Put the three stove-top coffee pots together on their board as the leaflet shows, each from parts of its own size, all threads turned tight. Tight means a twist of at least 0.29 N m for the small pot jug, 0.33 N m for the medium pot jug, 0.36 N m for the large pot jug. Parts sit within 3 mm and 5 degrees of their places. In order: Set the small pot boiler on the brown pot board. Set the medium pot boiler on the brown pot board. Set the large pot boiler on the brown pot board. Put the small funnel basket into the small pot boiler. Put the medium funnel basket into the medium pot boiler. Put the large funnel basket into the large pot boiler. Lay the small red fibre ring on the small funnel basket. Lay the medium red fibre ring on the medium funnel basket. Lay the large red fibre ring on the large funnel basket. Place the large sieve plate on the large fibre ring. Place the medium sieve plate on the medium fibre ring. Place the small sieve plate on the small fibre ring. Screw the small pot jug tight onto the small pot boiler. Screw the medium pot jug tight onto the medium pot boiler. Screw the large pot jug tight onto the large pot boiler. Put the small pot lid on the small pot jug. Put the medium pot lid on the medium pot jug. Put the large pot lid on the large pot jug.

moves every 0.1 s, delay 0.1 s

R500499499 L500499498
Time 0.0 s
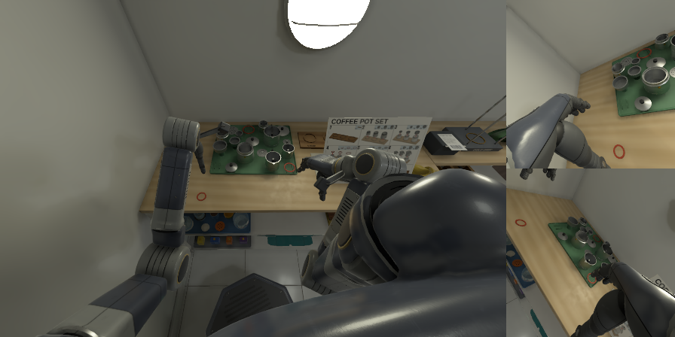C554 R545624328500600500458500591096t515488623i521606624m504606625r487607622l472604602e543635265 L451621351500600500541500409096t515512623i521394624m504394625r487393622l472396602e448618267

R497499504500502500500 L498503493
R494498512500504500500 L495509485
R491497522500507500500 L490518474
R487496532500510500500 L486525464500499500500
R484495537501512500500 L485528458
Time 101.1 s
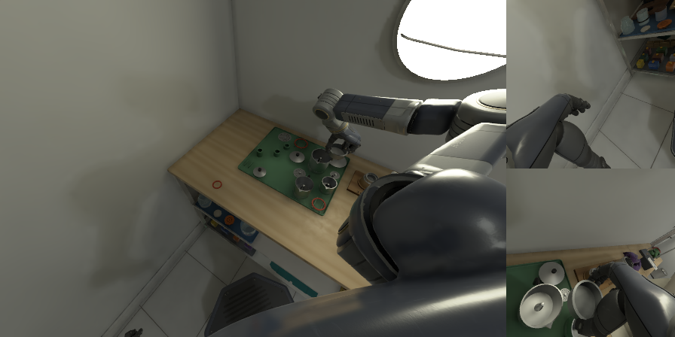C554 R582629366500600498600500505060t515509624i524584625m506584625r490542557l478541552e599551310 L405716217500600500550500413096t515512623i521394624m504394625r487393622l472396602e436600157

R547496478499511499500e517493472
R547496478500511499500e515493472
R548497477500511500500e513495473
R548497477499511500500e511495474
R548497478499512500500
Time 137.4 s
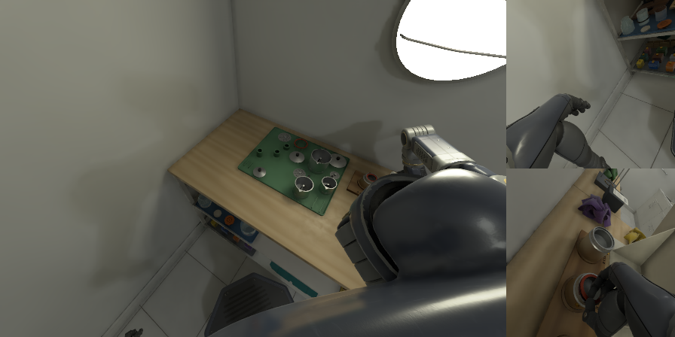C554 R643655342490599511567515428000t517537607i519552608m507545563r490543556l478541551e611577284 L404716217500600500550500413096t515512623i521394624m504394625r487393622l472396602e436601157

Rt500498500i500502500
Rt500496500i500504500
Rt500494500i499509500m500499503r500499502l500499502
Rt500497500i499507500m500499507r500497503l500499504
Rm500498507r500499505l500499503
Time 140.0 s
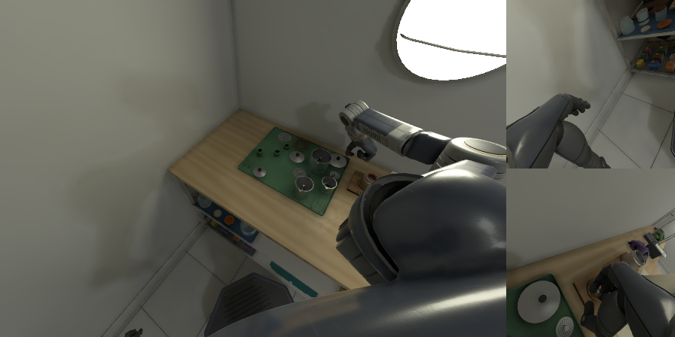C554 R604645373492600501599508490005t517532606i518562608m506543574r490540566l479539560e603571303 L404716217500600500550500413096t515512623i521394624m504394625r487393622l472396602e436600157

R468501524501483499500e486501519
R468503524501483499500e485503518
R469503524501484498500e484501518
R469504524501484498500e483501518
R468505525501483499500e482503517
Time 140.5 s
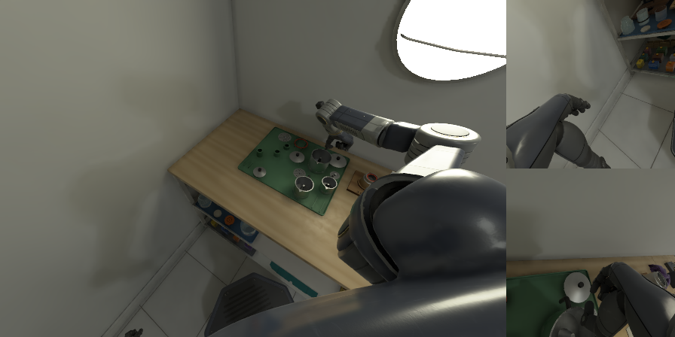C554 R585647388496600499597504525005t517532606i518562608m506543574r490540566l479539560e595571314 L405716217500600500550500413096t515512623i521394624m504394625r487393622l472396602e436600157

R468506524501483499500e481503517
R468508524501483499500
R468511523501483499500
R469513523502484499500
R472517522502485499500
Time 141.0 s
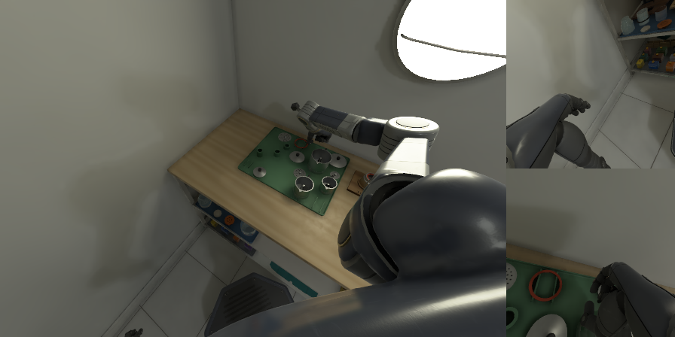C554 R567653402498600499584502555005t517532606i518562608m506543574r490540566l479539560e584574323 L405716217500600500550500413096t515512623i521394624m504394625r487393622l472396602e436600157

R476520518501487499500
R484520512501492499500t500499500e481509508
R491518506501496500500
R497510501501498500500
R500503499
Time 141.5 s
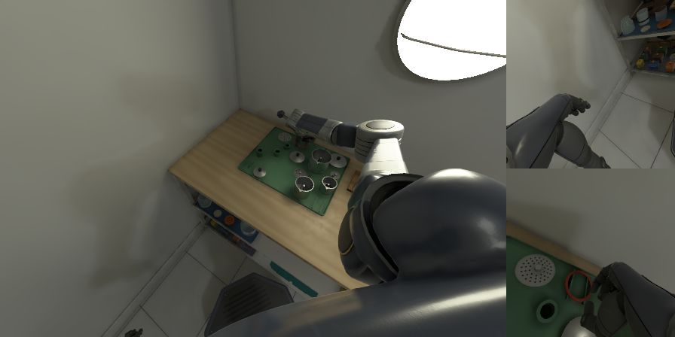C554 R558663409500600499573500568006t517532606i518562608m506543574r490540566l479539560e574579327 L405716217500600500550500413096t515512623i521394624m504394625r487393622l472396602e436600157

hold
hold
R496505505
R492512510
R494515507
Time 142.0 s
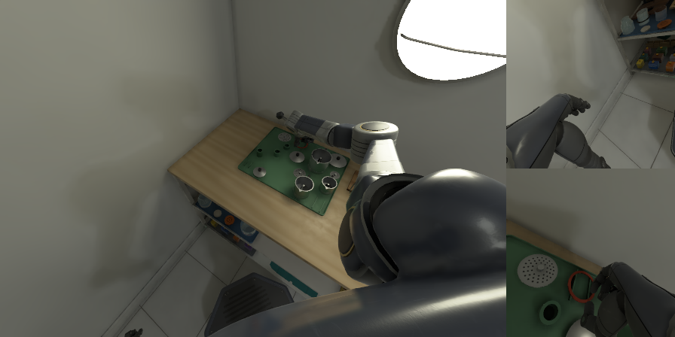C554 R556665411500600500573500568006t517532606i518562608m506543574r490540566l479539560e572581328 L405716217500600500550500413096t515512623i521394624m504394625r487393622l472396602e436600157

R498515502
R501511499
R501508499
hold
R500501499
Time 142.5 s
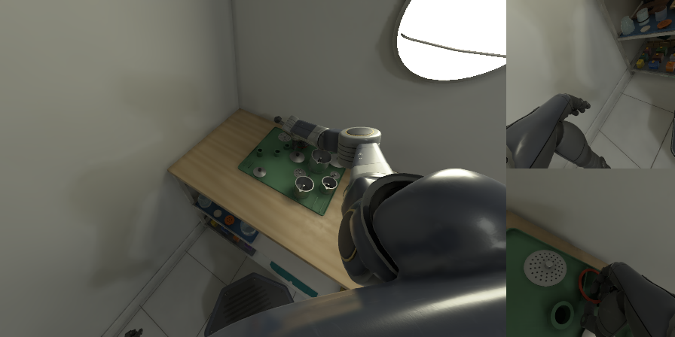C554 R556672413500600500573500568006t517532606i518562608m506543574r490540566l479539560e565586329 L405716217500600500550500413096t515512623i521394624m504394625r487393622l472396602e436600157

hold
hold
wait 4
R500499498
hold
R501499499
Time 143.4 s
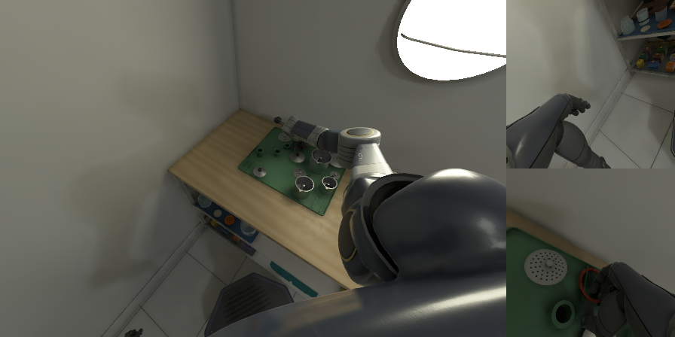C554 R556672412500600500573500568006t517532606i518562608m506543574r490540566l479539560e565586329 L405716217500600500550500413096t515512623i521394624m504394625r487393622l472396602e436600157

hold
Rt500505500i500495500
hold
hold
Ri501495500
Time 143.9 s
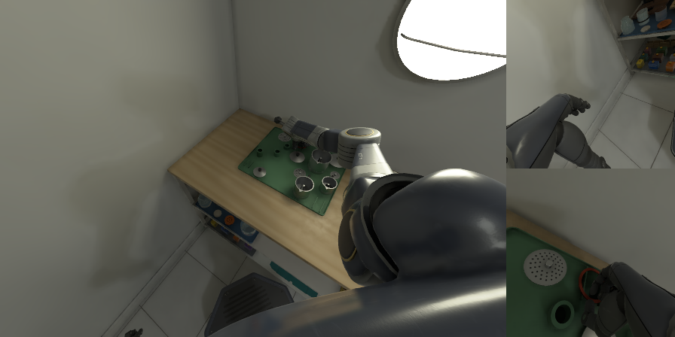C554 R556672412500600500573500568000t517536606i518559608m506543574r490540566l479539560e565586329 L405716217500600500550500413096t515512623i521394624m504394625r487393622l472396602e436600157

Ri500495500
Rt500501500
Rt500502500i500495500
Rt500503500
Rt500504500
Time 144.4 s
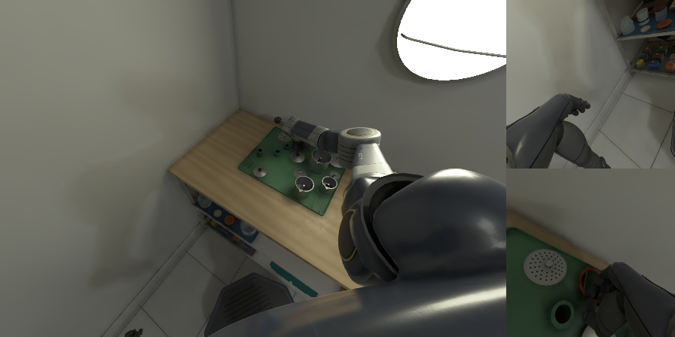C554 R556672412500600500573500568000t517537607i519553608m506543574r490540566l479539560e565586329 L405716217500600500550500413096t515512623i521394624m504394625r487393622l472396602e436600157

Rt501501498i501498498
Rt501503497i501496496m500500498r500501498l500500498
Rt501505496i501494495m500500497r500500497l501500497
Ri501495497m500500497
R500493499m500500497r500500497l501501497
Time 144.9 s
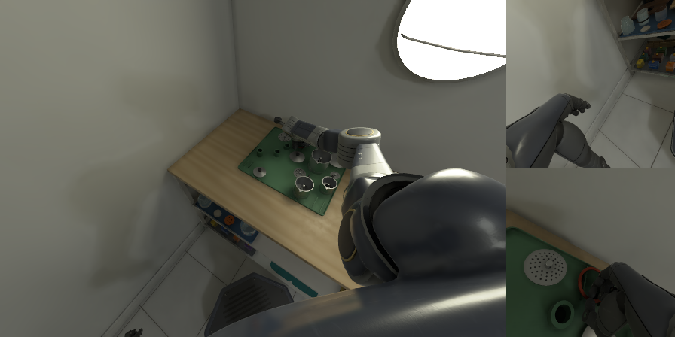C554 R556672412500600500573500568000t517537606i519553608m506543572r490540564l479539557e565586329 L405716217500600500550500413096t515512623i521394624m504394625r487393622l472396602e436600157

R500482499m500500497r500500497
R504470497500502500500m500500497l500500498e515482500
R511461492500505501500i501494497m500500497r500500497l500500498e523476498
R520462485500509501500e528477493
R529471478499512501500m500500497r500501497l500501498e529483489
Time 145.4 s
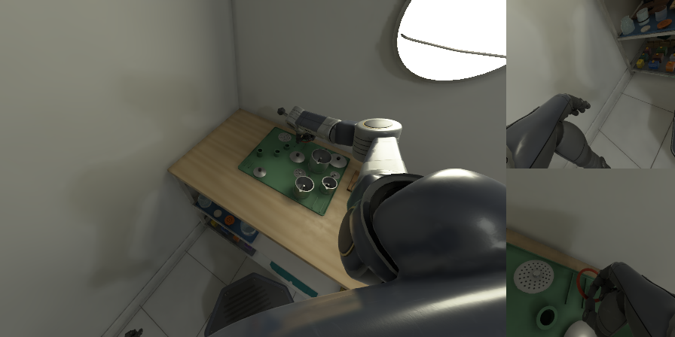C554 R559658410499600500577500564000t517538606i520553608m506543567r490540560l479540554e572579328 L405716217500600500550500413096t515512623i521394624m504394625r487393622l472396602e436600157

R535479474498515501500e528488486
R536484473499516502500e528491483
R536487473499517502500m500501498r499501499l500501498e524493484
R536489473499517501500e522494483
R536490473499516501500e521495482
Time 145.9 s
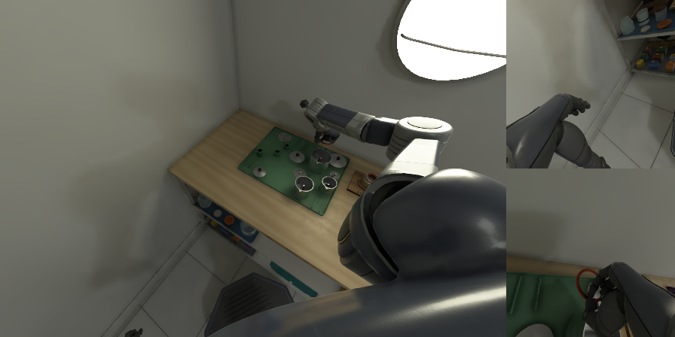C554 R578648397497600500592503539000t518538606i520552608m506544564r490541557l478541552e588572320 L405716217500600500550500413096t515512623i521394624m504394625r487393622l472396602e436600157

R536491473499516502500m500501499r500501499e521495480
R536492473499516502500e519496481
R536493472499516502500e517497482
R535493472499516502500e516497481
R535493473500516501500e515498480
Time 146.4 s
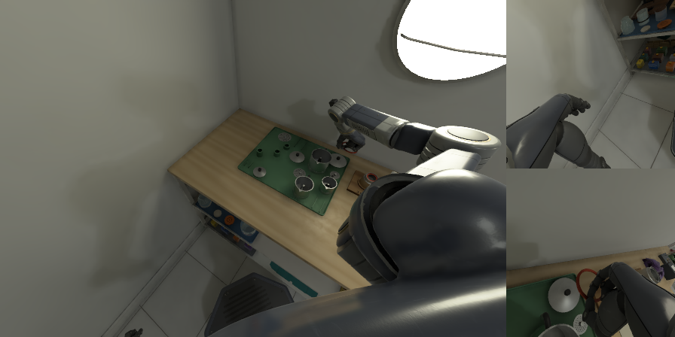C554 R598644382493600500599507509000t518538606i520552608m506545563r490542556l478542551e599570310 L404716217500600500550500413096t515512623i521394624m504394625r487393622l472396602e436600157

R535493473500516501500e514497480
R536493473500516502500e513496481
R536494473500516502500
R536495472500516501500
R535495473500516501500
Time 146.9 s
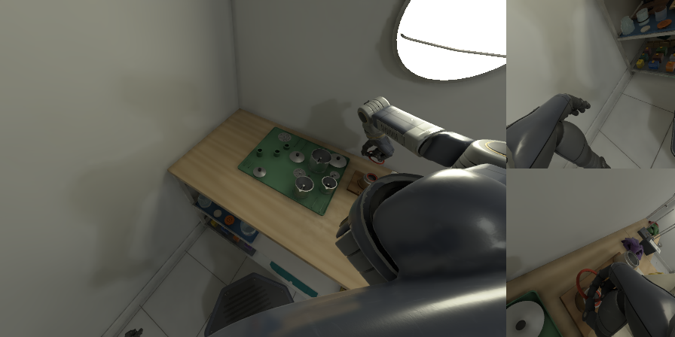C554 R615641369491600502598510481000t518538606i520552608m506545563r490542556l478542551e607568298 L404716217500600500550500413096t515512623i521394624m504394625r487393622l472396602e436600157

R535495473500516501500
R535496473500516501500e507496483
R535496472500517502500
R535495473501517501500
R535496473501516501500
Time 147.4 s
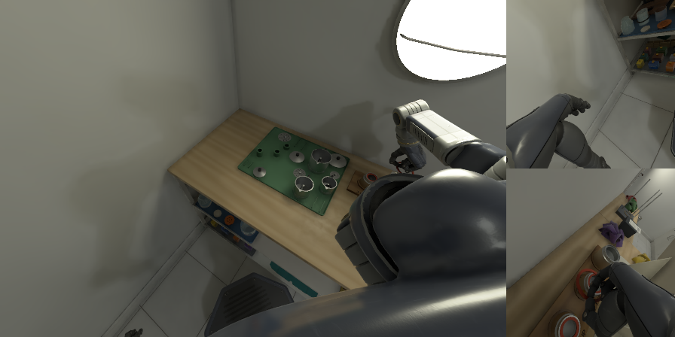C554 R637639353489599506585513449000t518538606i520552608m506545563r490542556l478542551e611568288 L404716217500600500550500413096t515512623i521394624m504394625r487393622l472396602e436600157

R535496473501516501500
R535497472501516501500e503498491
R533497474501515501500e502497494
R530496476501514500500e502499498
R524497481501511500500
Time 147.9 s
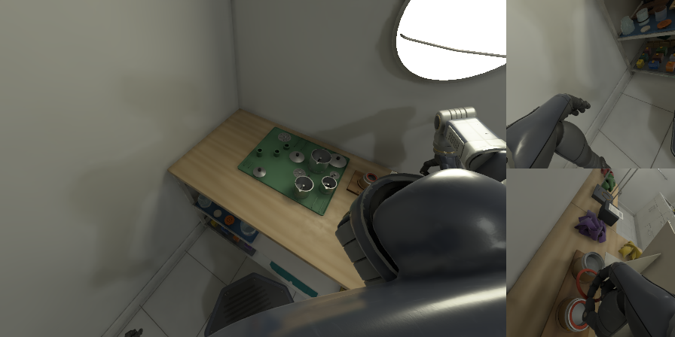C554 R656637339489599512566516427000t517538606i520552608m506545563r490542556l478542551e613568282 L404716217500600500550500413096t515512623i521394624m504394625r487393622l472396602e436600157

R518498485500508500500t501505498i500494496r500501500
R511498491500506500500
R504499496
hold
hold
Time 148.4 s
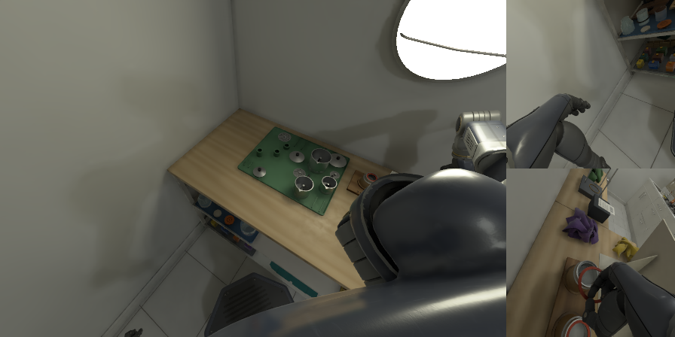C554 R664637333490599514557517419000t517537607i519552608m506545562r490543556l478542551e613568282 L404716217500600500550500413096t515512623i521394624m504394625r487393622l472396602e436600157

hold
Rt502507496i501497498
R499499500
R498499500
R498499500
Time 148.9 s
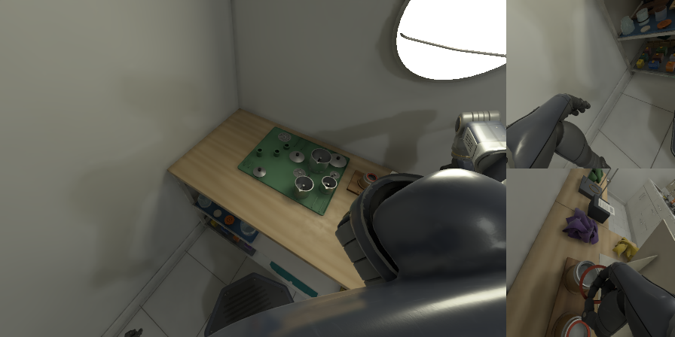C554 R663637334491599513557516420000t518537607i520551606m506545562r490543556l478542551e613568282 L404716217500600500550500413096t515512623i521394624m504394625r487393622l472396602e436600157

hold
hold
R502501497502501501500
R505504493504502503500
R507506491506503504500
R507507490507504504500t501507495i500498500
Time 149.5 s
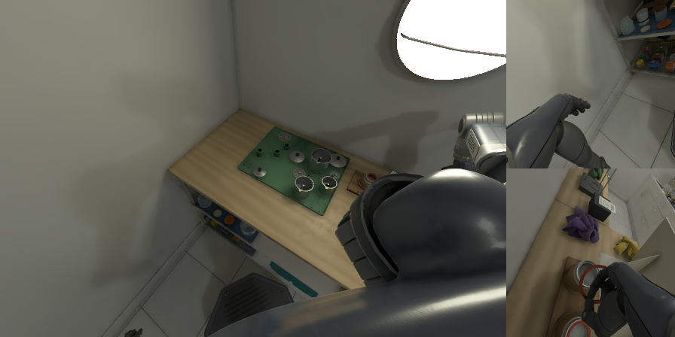C554 R664638332489598516556520419000t518537607i520551606m506545562r490543556l478542551e613569281 L404716217500600500550500413096t515512623i521394624m504394625r487393622l472396602e436600157

R507507490506504504500
R507507490506504503500
R506507491506503503500
R505507492505503503500
R505508493504503502500
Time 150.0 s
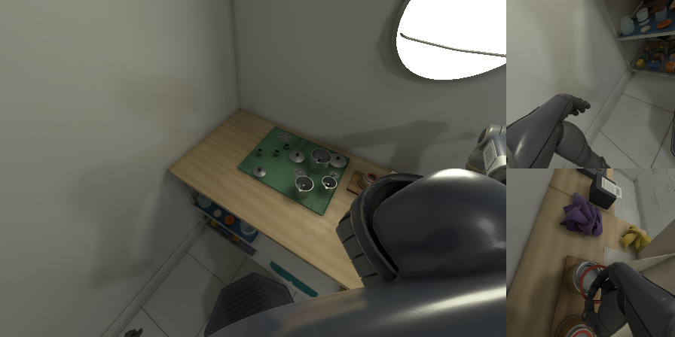C554 R668642328483594529548533419000t518537607i520551606m506545562r490543556l478542551e614572276 L404716217500600500550500413096t515512623i521394624m504394625r487393622l472396602e436600157

R504508494504502502500
R503509495504502502500
R502510496503502501500
R501510497
R500508499
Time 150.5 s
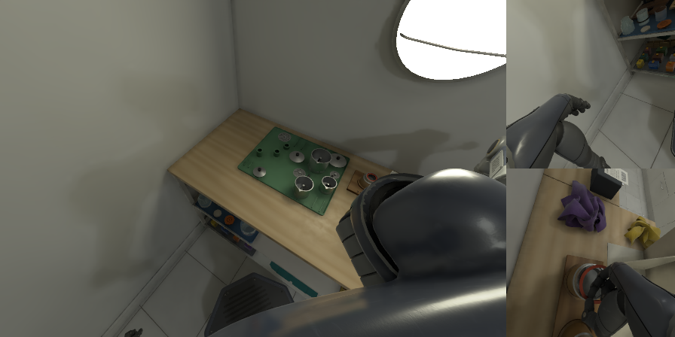C554 R671647325481591536543541419000t518537607i520551606m506545562r490543556l478542551e613575274 L404716217500600500550500413096t515512623i521394624m504394625r487393622l472396602e436600157

R499507500500500500500i500499501
R499505500
R500502498
R501499496t501508494i500498500
hold
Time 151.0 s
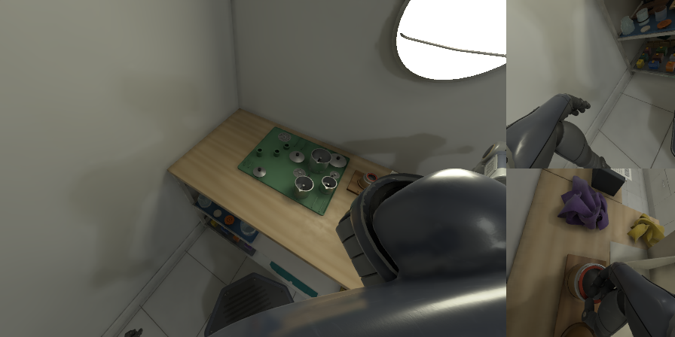C554 R671651325481591536543541419000t519537607i520553608m506545562r490543556l478542551e613577275 L404716217500600500550500413096t515512623i521394624m504394625r487393622l472396602e436600157

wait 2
Rt500505497
Rt500502499i500499500
Rt500499500i500501500
Rt500498500i500502500
Rt500496500i500504500
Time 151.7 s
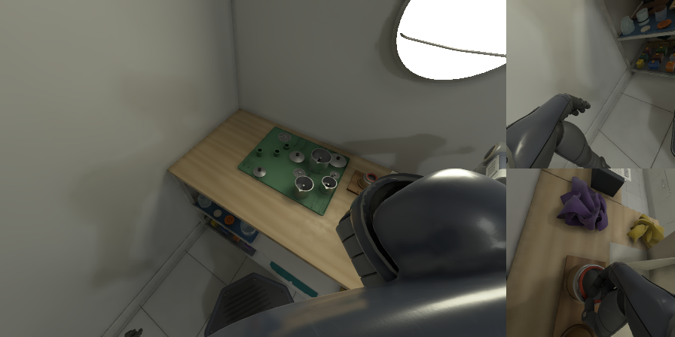C554 R671651324481591536543541419000t518537607i519553609m506545562r490543556l478542551e613577275 L404716217500600500550500413096t515512623i521394624m504394625r487393622l472396602e436600157

Rt500494500i499507500m500500501r500500501l500500501
Rt500497500i499507500m500499505r500498503l500499504
Rt499499500i499505499m500498507r500497504l500499503
Rm500498508r500499505l501498505
Rm500500506r500499503l500500503
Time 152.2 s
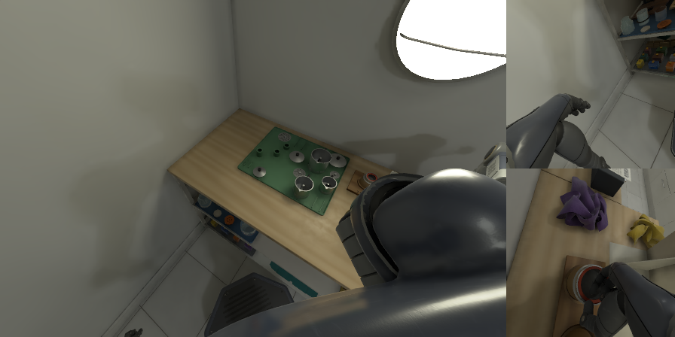C554 R671651324481591536543541419005t518532607i518561608m506544567r490541559l478541554e613577275 L404716217500600500550500413096t515512623i521394624m504394625r487393622l472396602e436600157

Rm500500505r500500502l500500503
Ri500499500m500500502r500500502l500500502
Rm500500502r500500502
Rr500500502
R500495500r500500502l501500501e501494500
